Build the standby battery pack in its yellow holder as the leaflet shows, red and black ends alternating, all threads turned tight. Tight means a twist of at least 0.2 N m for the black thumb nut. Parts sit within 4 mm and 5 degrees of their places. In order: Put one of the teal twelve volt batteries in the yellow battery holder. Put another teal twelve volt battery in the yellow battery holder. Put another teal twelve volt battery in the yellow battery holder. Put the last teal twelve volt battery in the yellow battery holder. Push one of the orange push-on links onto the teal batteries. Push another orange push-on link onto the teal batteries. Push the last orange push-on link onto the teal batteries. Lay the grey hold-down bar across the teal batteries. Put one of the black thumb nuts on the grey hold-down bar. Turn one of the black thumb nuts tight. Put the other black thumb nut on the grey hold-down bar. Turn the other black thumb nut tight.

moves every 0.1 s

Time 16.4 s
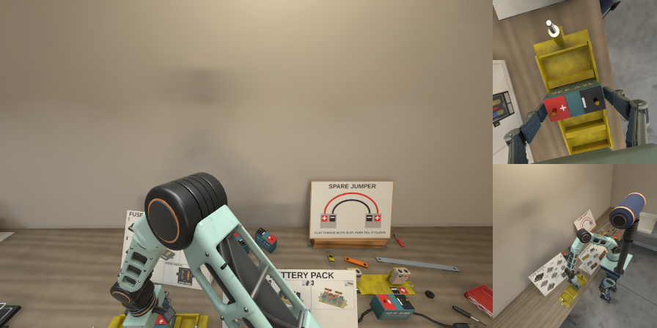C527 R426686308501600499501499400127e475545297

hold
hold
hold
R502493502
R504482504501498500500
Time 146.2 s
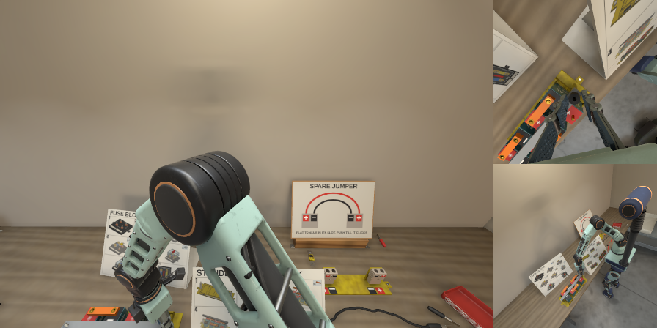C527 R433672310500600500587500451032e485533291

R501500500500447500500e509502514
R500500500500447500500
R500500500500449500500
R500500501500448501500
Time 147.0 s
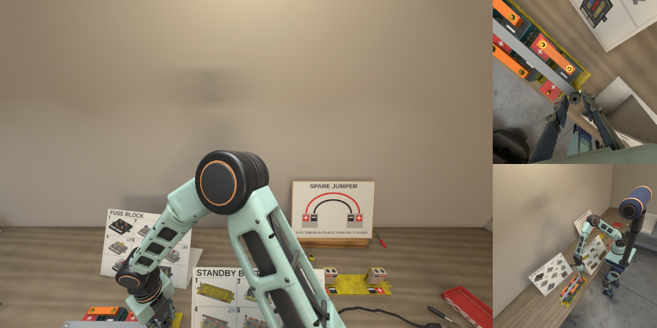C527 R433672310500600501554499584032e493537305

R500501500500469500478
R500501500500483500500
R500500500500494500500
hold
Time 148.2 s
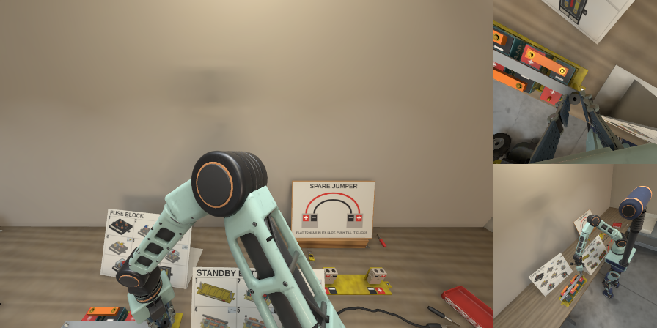C527 R433672310500600500574500568024e491536302

R500500500500554500500
R500500500500553500500
R500500500500552500500
R500500500500553500500
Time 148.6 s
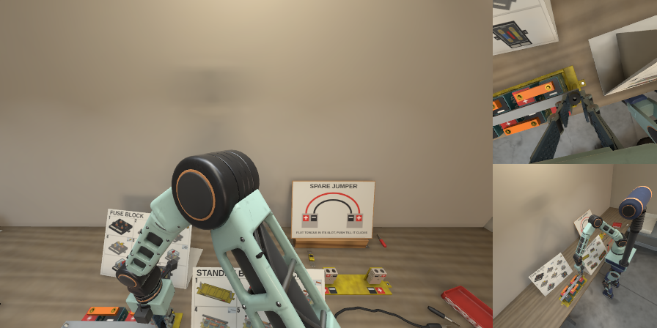C527 R433672310500600500599500483024e487534295

R500500500500553499500
R500500500500553499500
R501500500500551500500
R501500500500551500500
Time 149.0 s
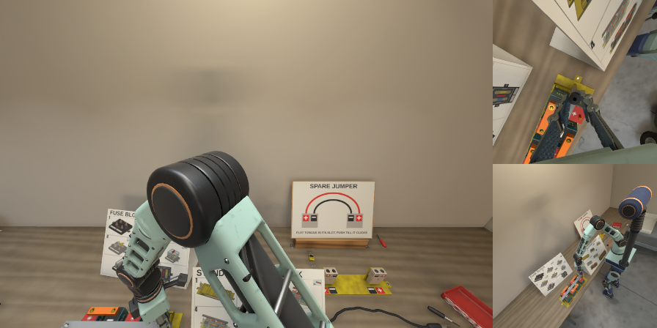C527 R433672310500600500563500423024e484533288

R501500499500552499500e488499481
R501500499500553499500
R501500499500553499500
R501500499499552499500
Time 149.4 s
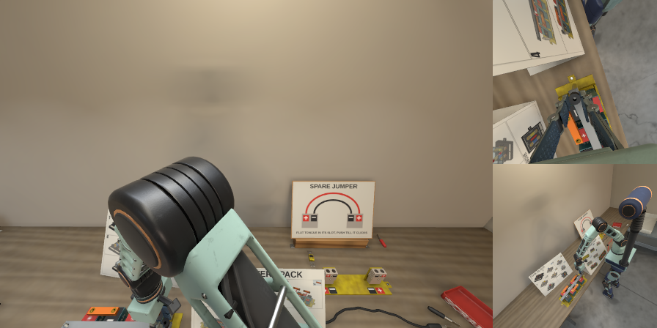C527 R433672310500600501479500402024e479532281

R501500499499553499500
R501500499499553499500
R501500498500552500500
R500501498500552500500e489503481
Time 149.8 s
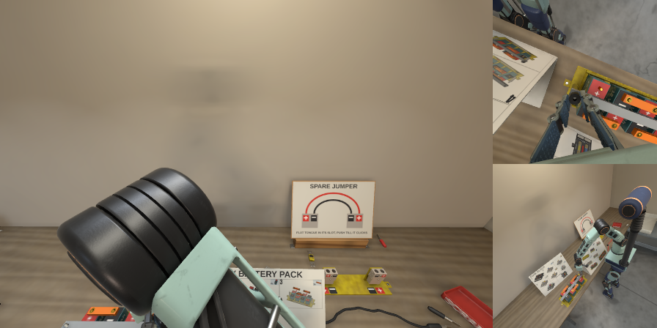C527 R433672310500600501415500448024e475533274

R500501498499552500500
R500501498499553499500
R500501498499552499500
R500501498500552500500
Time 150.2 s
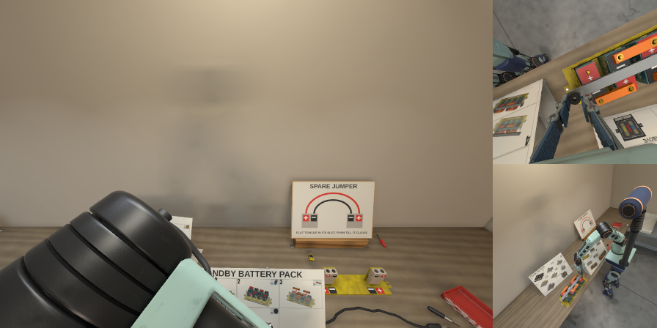C527 R433672310500600500403500526024e471535267

R500501498500552500500
R499501498499553499500e489509481
R499501498499553499500
R499501498500552500500
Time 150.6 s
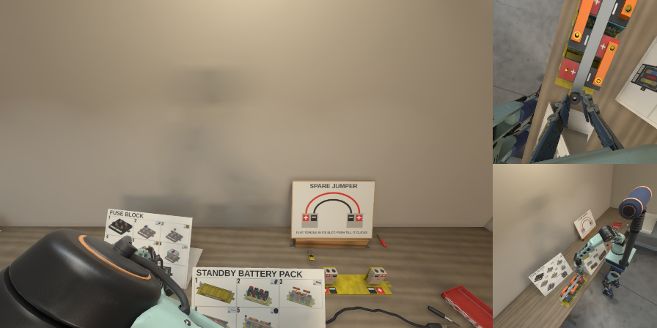C527 R433672310500600500443500583024e467538259

R499501498500552500500
R499501498499552499500
R499501499499552499500e487513481
R499501499500550500500
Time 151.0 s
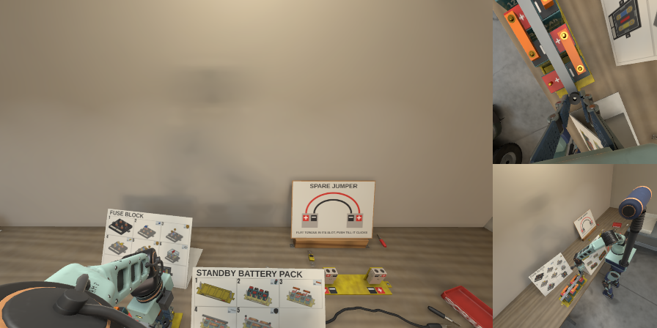C527 R433672310500600500530500596024e462542252

R499501499500543500500
R499501499499532500510
R499501499500516500508
R500501499500505499500
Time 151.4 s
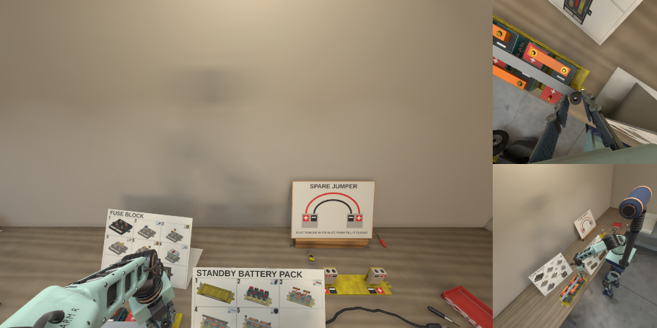C527 R433672310499600500570500571030e460545247

hold
R500501501500497500500
R500501501500487500500
R500500500500475500500
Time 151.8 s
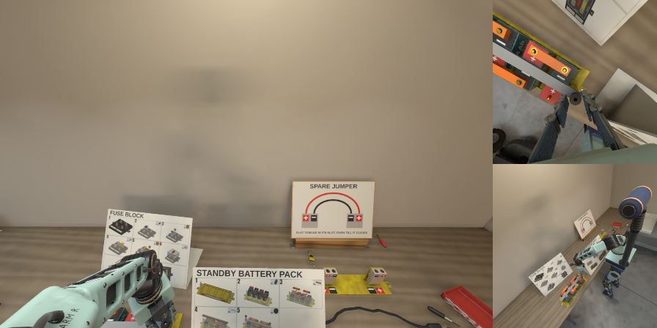C527 R433672310500600500568500573032e460545248

R500499499500462500500
R501500500500453500500e508490513
R500500500500449501500
R500500500500448501500
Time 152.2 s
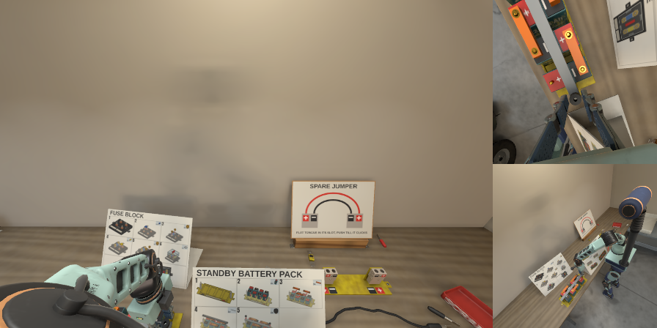C527 R433672310500600500504500600032e464541254

R500499500500447500500
R500499500500447500500
R500500501500448500500
R500500500500447500500e509494515
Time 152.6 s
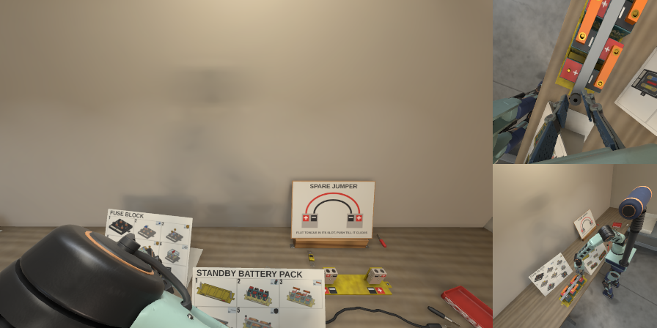C527 R433672310500600500431500572032e468537262

R500500500500447501500
R500499500500449501500
R501499500500448500500
R500500500500448500500
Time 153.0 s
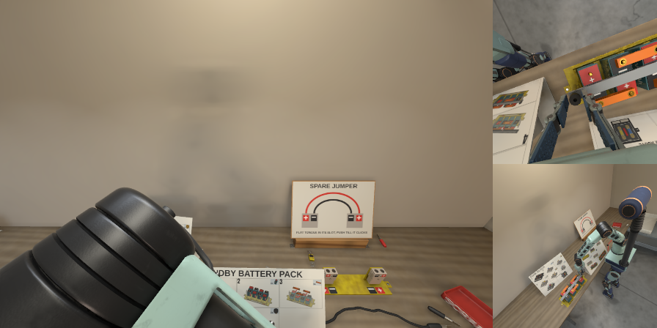C527 R433672310500600500400500499032e472534269

R499500500500448500500
R500500500500448500500e507498513
R500500500500448500500
R500500500500447500500
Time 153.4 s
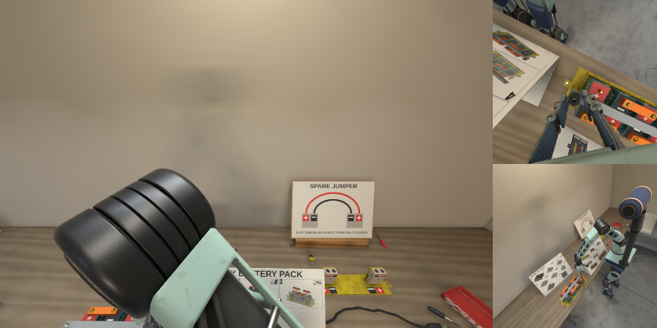C527 R433672310500600500432500427032e476533276

R500500501500448500500
R500500500500447500500
R500500500500448500500
R501500500500448500500
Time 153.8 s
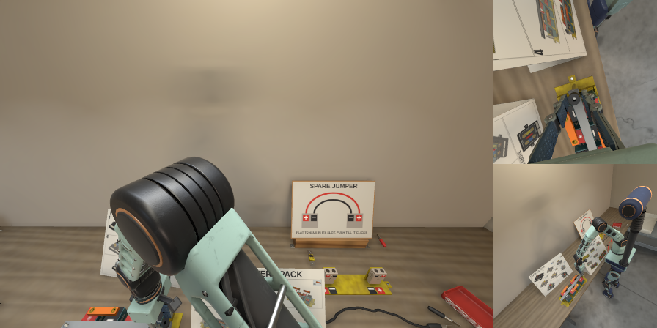C527 R433672310500600501506501400032e480532283

R501500500499448500500
R500500500499448500500
R500500500500448500500e507501513
R500500500500448500500
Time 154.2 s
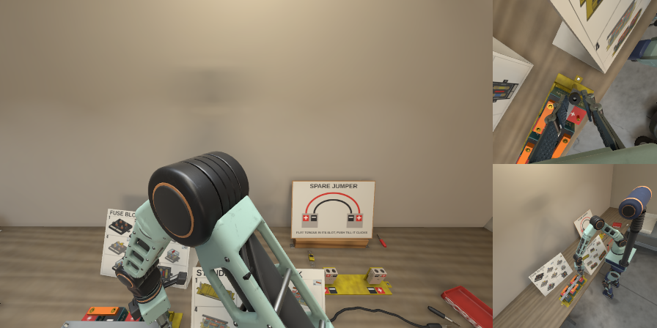C527 R433672310500600500576500435032e484533290

R500500500500448500500
R501500501500447501500
R501500500500447500500
R500500500500447500500
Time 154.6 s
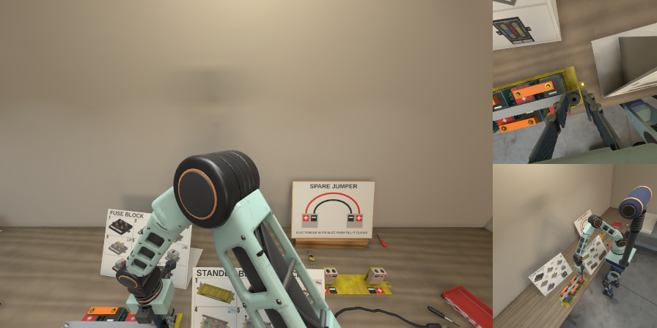C527 R433672310500600500599500510032e488535297

R499500500500449500500e509505514
R500500500500447500500
R500500500499447500500
R501500500499450500500
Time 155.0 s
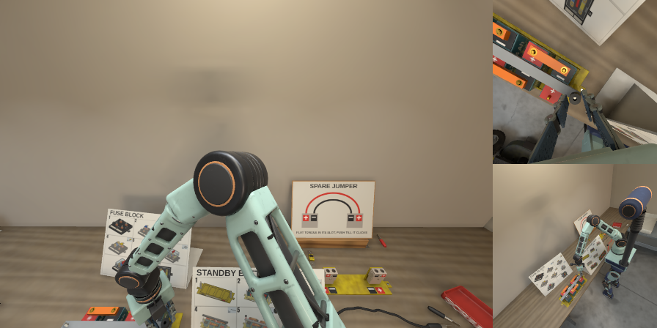C527 R433672310500600500562500579032e493537305

R500501500500459500500
R500500500500468500500
R500500500500482500500
R500500500
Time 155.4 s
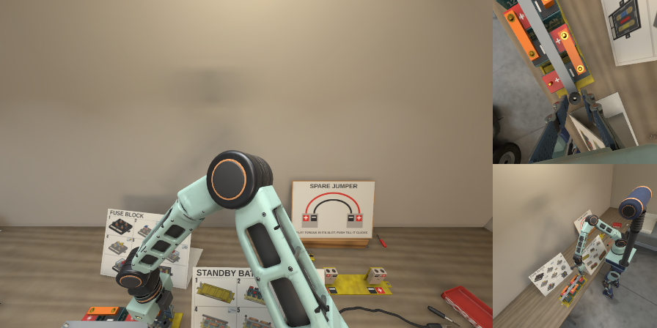C527 R433672310500600500518500598032e495540309

hold
R500500500500501500478
hold
hold
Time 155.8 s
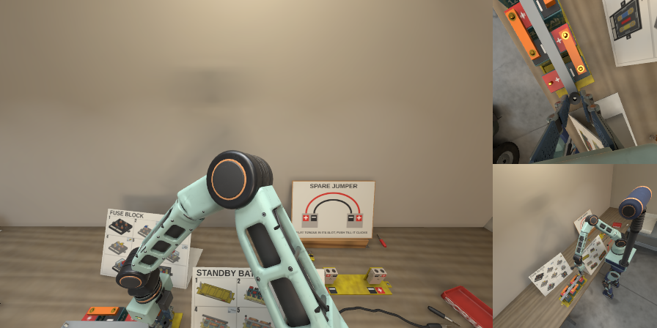C527 R433672310500600500518500598025e495540309

hold
hold
hold
R500500500500512500500
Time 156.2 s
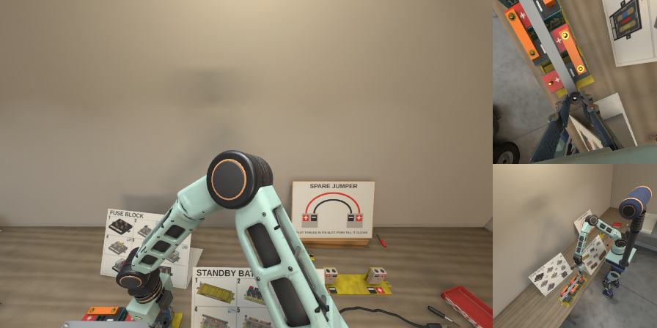C527 R433672310500600500521500598024e495540309

R500500500500526500500e494494490
R500500500500539500500
R500500500500548500500
R500500500500551500500
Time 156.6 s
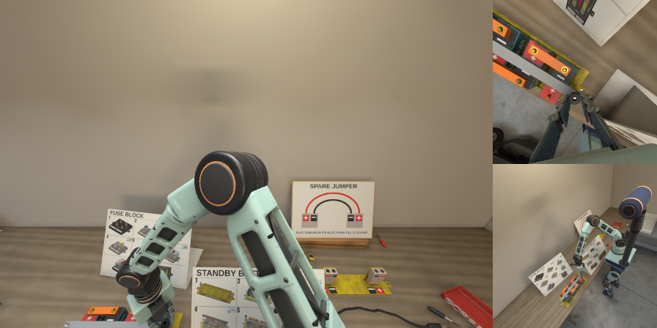C527 R433672310500600500575500567024e492537304

R500500500500552500500
R500500500500552500500
R500500500500552500500e489494481
R500500500500552500500
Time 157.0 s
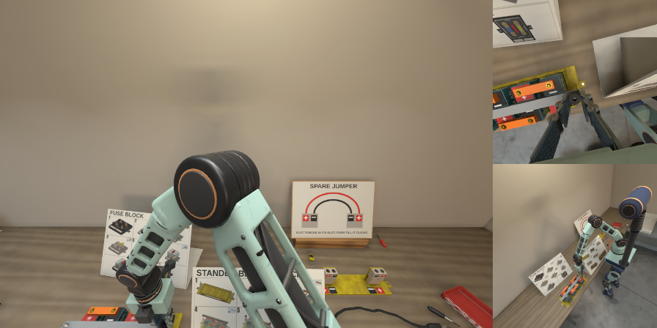C527 R433672310500600500600500493024e488534297

R500501500500552500500
R500501500500553500500
R500501500500552499500
R501501500500552499500
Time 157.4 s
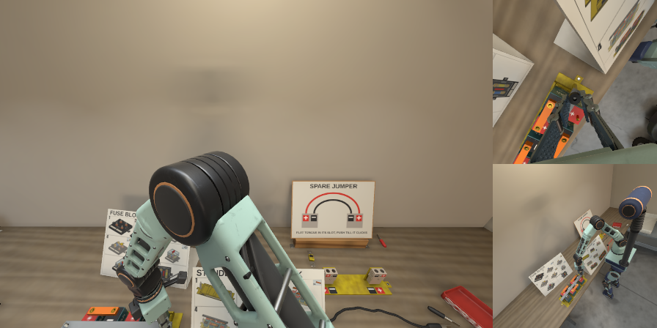C527 R433672310500600500571500429024e484533290

R501501499500552499500
R501501499500552499500
R501501499500552499500e489500482
R501501499500552499500
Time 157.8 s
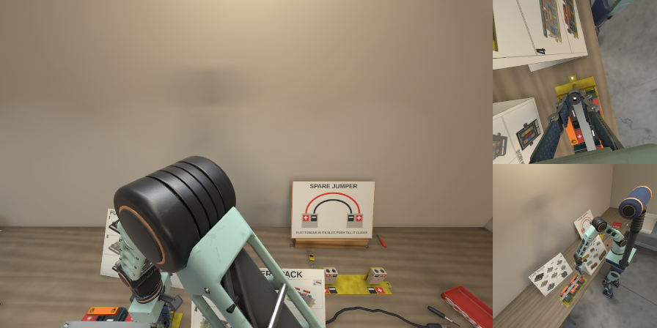C527 R433672310500600500489500401024e480532282

R501501499499552499500
R501501499499553499500
R501501499499553499500
R500501498500552500500e489503482
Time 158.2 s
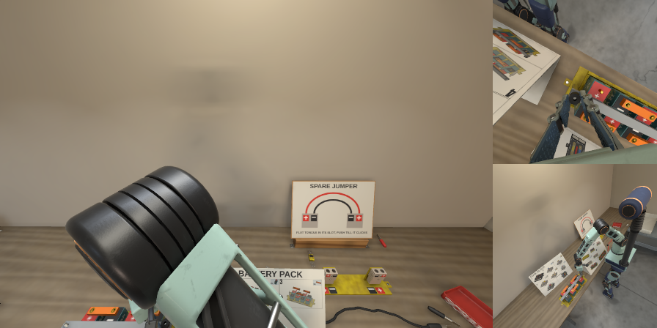C527 R433672310500600500420500440024e476533276

R500501498500552500500
R500501498499552499500
R500501498499552499500
R500501498500552500500
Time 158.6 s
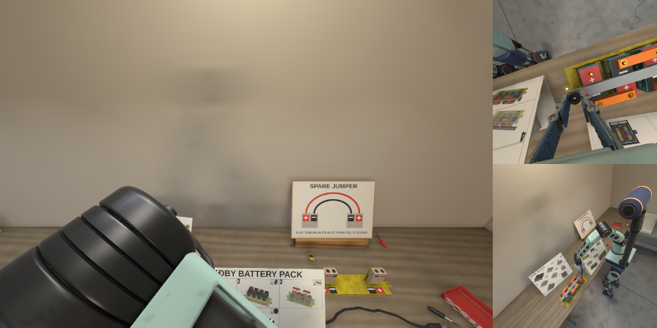C527 R433672310500600500401500516024e472534269

R500501498500553500500
R500501498500552499500e488508481
R499501498499551499500
R499502498499553499500
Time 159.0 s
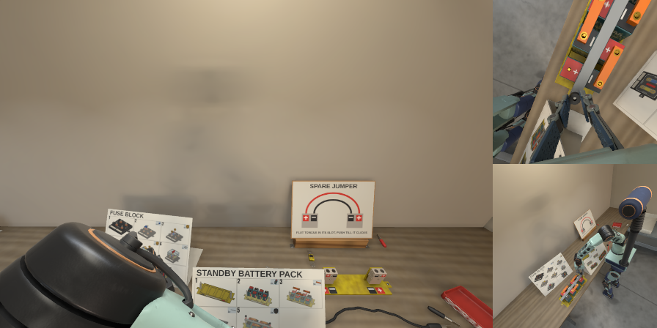C527 R433672310500600500443500582024e468537261

R499502498500552499500e488510481
R499502498500553499500
R499502498499551500500
R499502499499552500500e489513482
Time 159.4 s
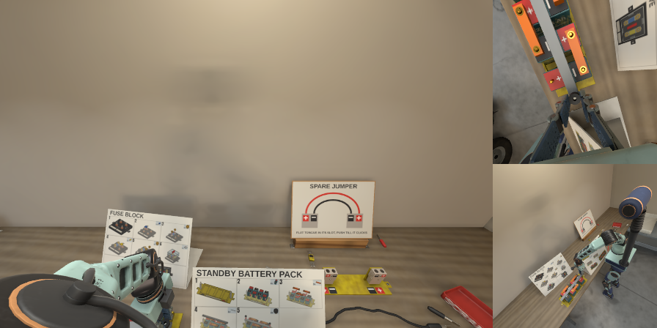C527 R433672310499600500520500598024e463541254

R499502499499551499500
R499502499500541499500
R499502499500531500510
R499502499500517500508
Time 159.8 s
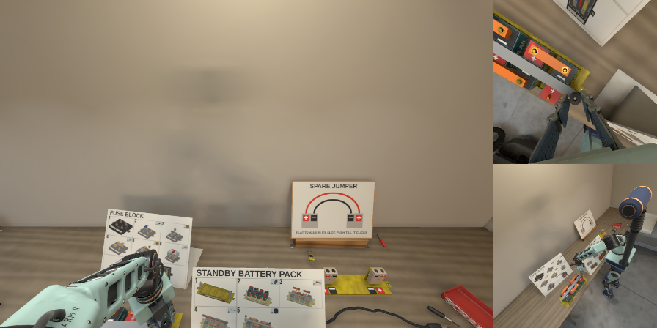C527 R433672310500600500570500572032e460545248

hold
hold
R501500500500498500500
R500500500500488500500
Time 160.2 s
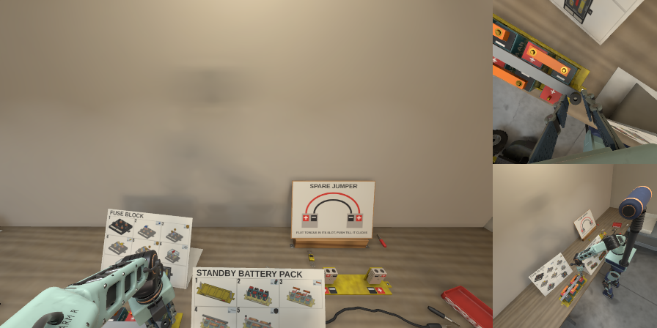C527 R433672310500600500570500572032e460546247

R500500500500475500500
R500500500500461500500
R500500500500452500500
R500499500500449500500e508490514
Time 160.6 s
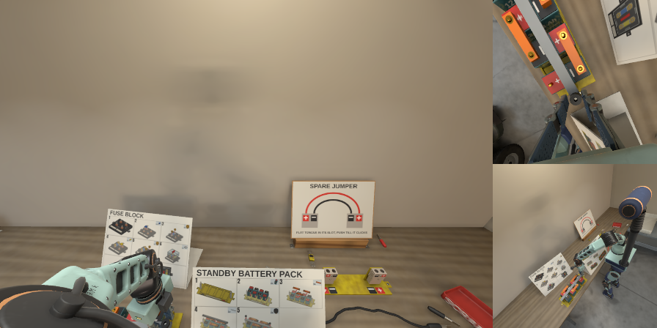C527 R433673310500600500522500597032e462542253

R500499500500448500500
R500500500500447501500
R500500500500447501500
R500500500500448500500
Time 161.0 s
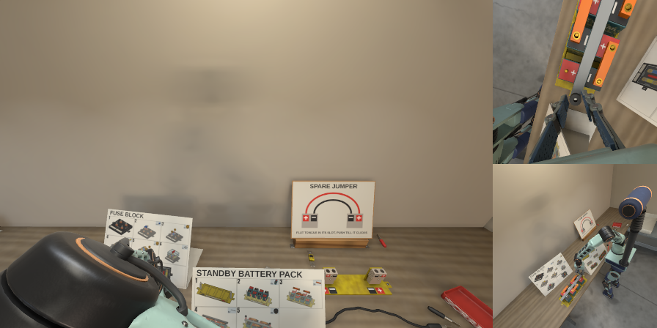C527 R433673310500600500437500578032e467538260

R500500500500448500500
R500500500500448501500e509494514
R501499500500447501500
R500499500500448500500
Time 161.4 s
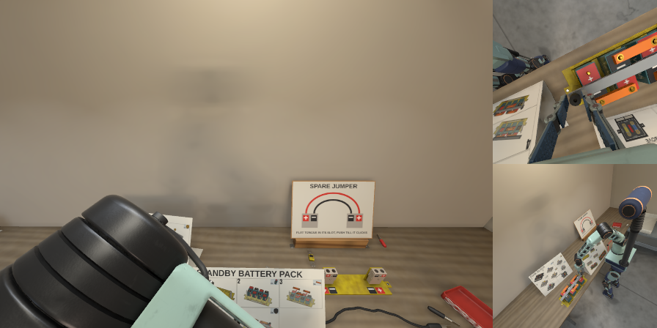C527 R433672310500600500400500508032e471535267

R500500501500448500500
R500500500500448500500
R500500500500448500500
R500500500500447500500
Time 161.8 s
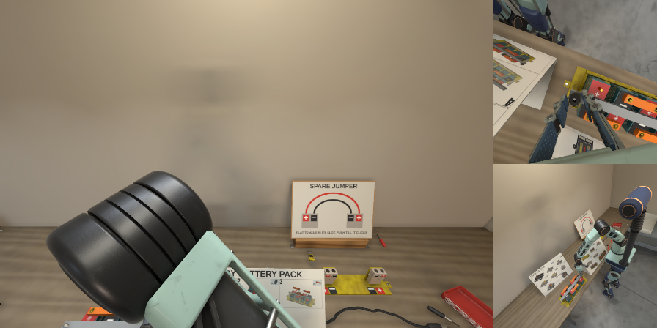C527 R433673310500600500425500434032e475533274

R500500500500448500500
R500500500500448500500
R500500500500447501500
R500500500500447501500
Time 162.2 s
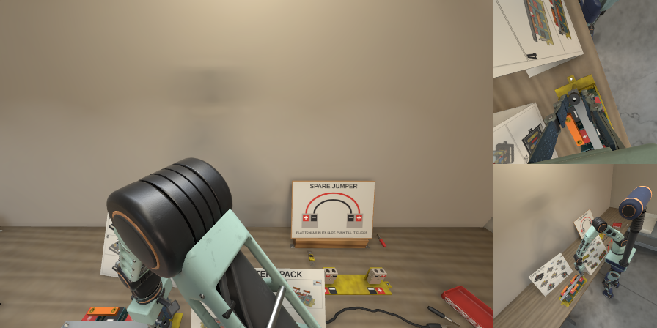C527 R433673310500600500496500400032e479533282

R501500500500448500500e508500513
R500500500500448500500
R500500500500447500500
R501500501500448500500
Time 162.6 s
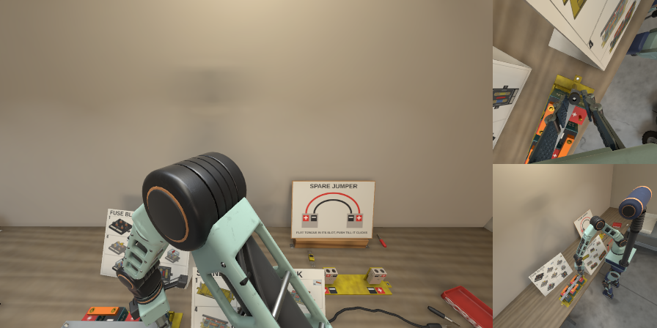C527 R433672310500600500569500428032e483533288

R500500500500448500500
R500500500500448500500
R500500500500449500500
R500500500500448500500e508504514
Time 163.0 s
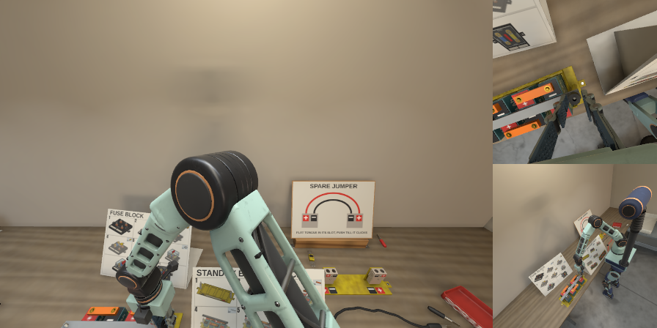C527 R433672310500600500599500489032e487534296

R500500500500447500500
R500500500500448500500
R501500500500448500500
R500500500500448500500
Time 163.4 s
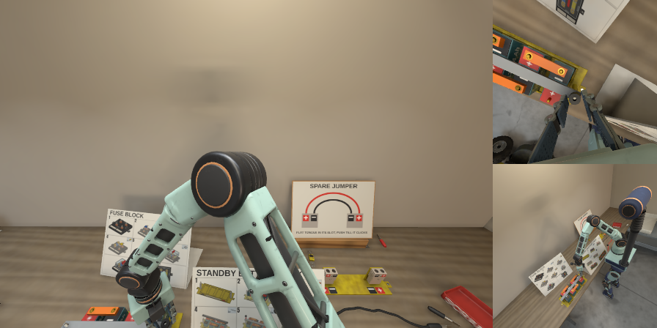C527 R433672310500600500569500572032e491537303

R500500500500450500500
R500500501500458500500
R500501500499469500500
R500501500499484500500
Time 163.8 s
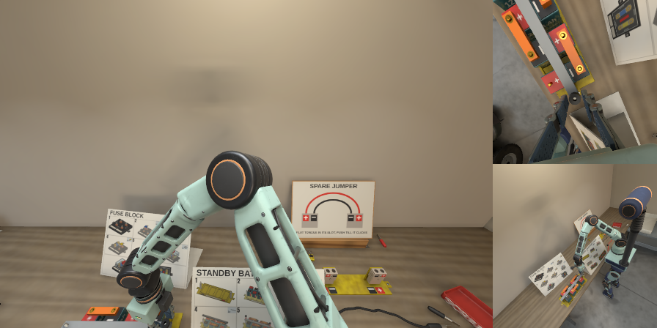C527 R433672310500600500519500598032e495540309

R500500500500495500500
hold
R500500499500500500478
hold
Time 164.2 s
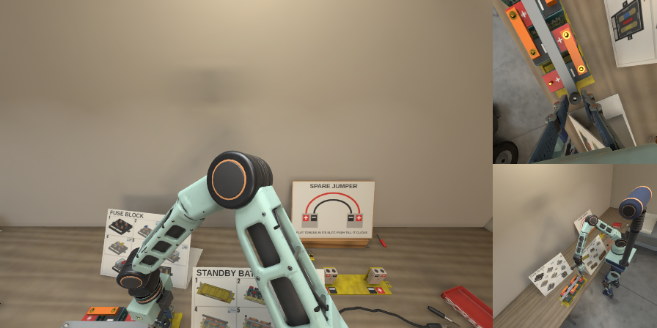C527 R433672310500600500517500599031e495540310

hold
hold
hold
hold
R500500500500513500500
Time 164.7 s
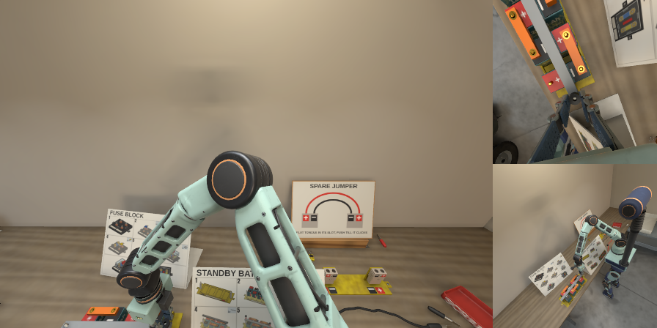C527 R433672310500600500517500599024e495540309

R500500500500526500500
R500500500500538500500
R500500500500547500500
R500500500500550500500
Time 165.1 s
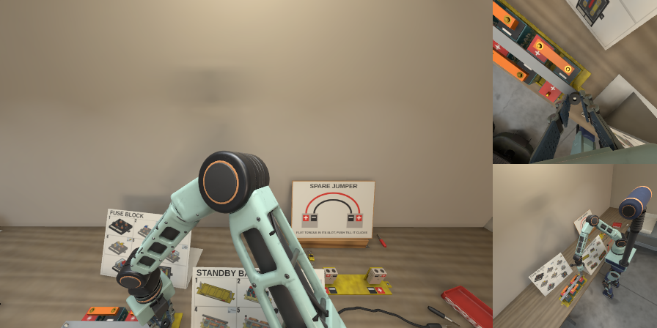C527 R433672310500600500558500581024e492538305

R500500500500552500500
R500500500500552500500
R500500500500551500500
R500500500500552500500
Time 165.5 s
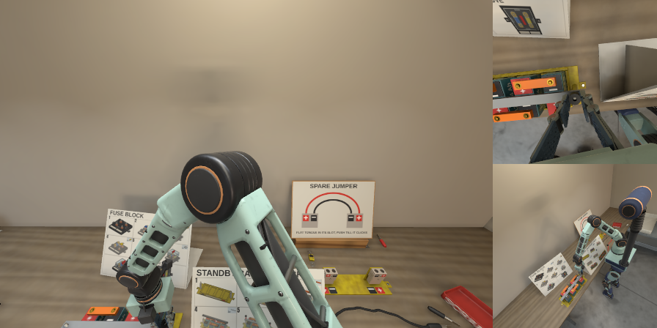C527 R433672310500600500600500506024e489535298

R500500500500551500500
R500500500500552500500
R500500500500552499500
R500500499500550499500e488497482
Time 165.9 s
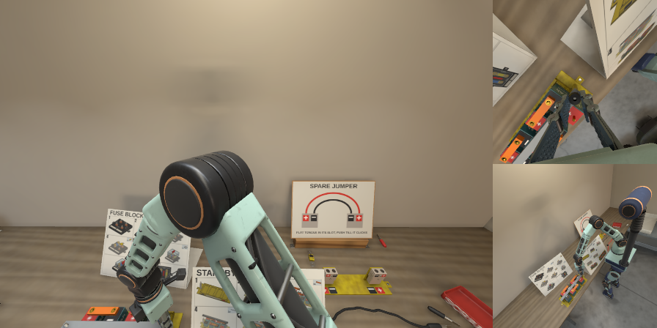C527 R433672310500600500574500433024e485533292

R500500499500551499500
R500500499500552499500
R501500499500551500500
R501501499500552500500
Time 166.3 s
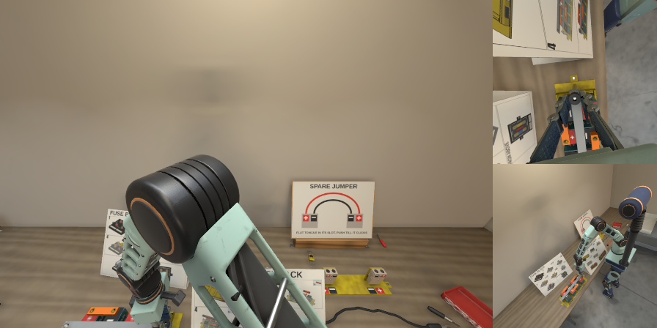C527 R433673310500600500514500401024e481533284

R500501499499551499500
R500501499499550499500
R500501499499552500500e490502482
R500501499500551500500
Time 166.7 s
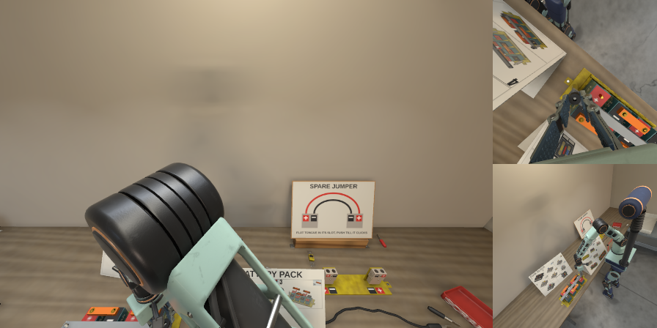C527 R433673310500600500433500426024e476533277

R500501498500552500500
R500501498500551500500
R500501498500551500500
R500501498499551499500
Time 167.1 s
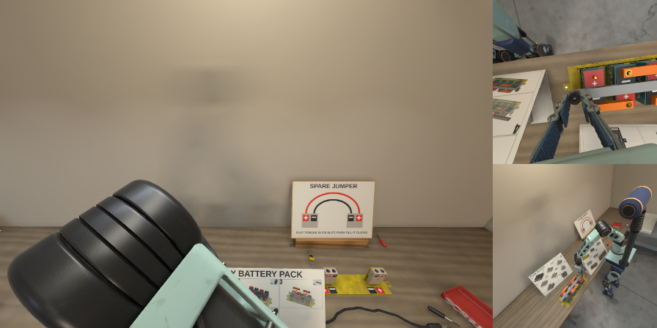C527 R433672310500600501400500496024e473534270

R500501498499552500500
R500501498500551500500
R500501498500551499500
R499501498499551499500
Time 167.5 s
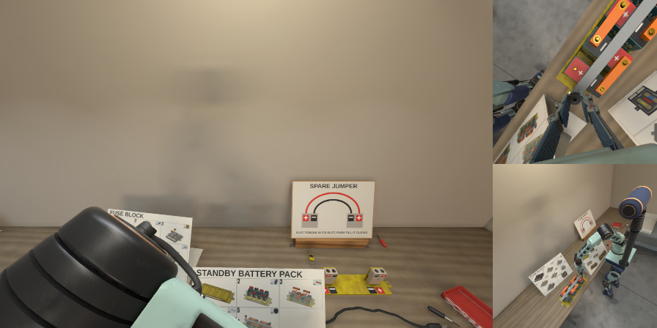C527 R433672310500600501427500568024e469536263

R499501498499550500500e488509482
R499501498499544500500
R499501498500538499500
R499501498500527499500
